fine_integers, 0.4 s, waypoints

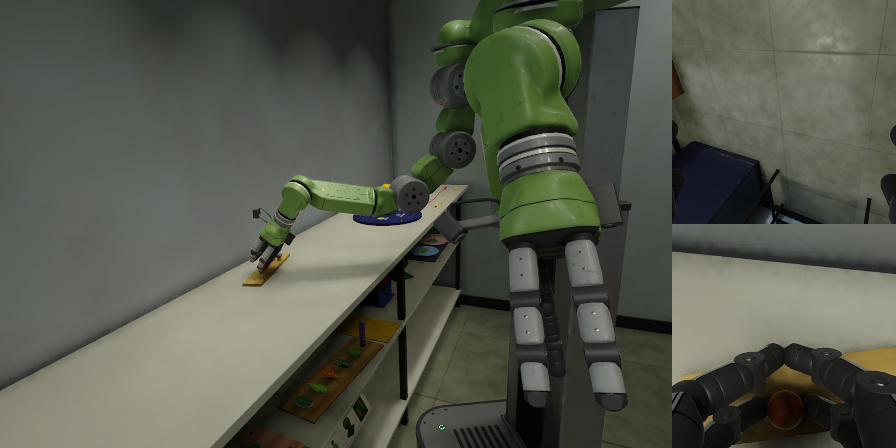R 661 -207 45, 54 -21 -81, -36 -93 0, 0, tips 19 -6 147, 18 7 147, -18 19 147, -18 -18 146. L 293 675 246, 4 49 -87, -54 -72 -43, 126, tips 18 74 147, 18 -74 147, -18 -74 147, -18 74 147. Base. Camera 470 925 437, -3 -97 -25, -100 5 -7
66111,-20689,4476,28355,-5348,9134,0,1890,-582,14675,1842,714,14716,-1842,1901,14654,-1842,-1796,14631,29279,67529,24588,-25204,7532,1458,12610,1842,7399,14658,1842,-7408,14653,-1842,-7408,14653,-1842,7407,14654,0,0,0

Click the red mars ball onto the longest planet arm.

66119,-20717,8538,28352,-5351,9134,0,1891,-86,14478,1842,173,14478,-1842,1470,14502,-1842,-1369,14488,29267,67514,24600,-25194,7530,1467,12610,1842,7400,14657,1842,-7409,14653,-1842,-7408,14653,-1842,7408,14653,0,1,-1
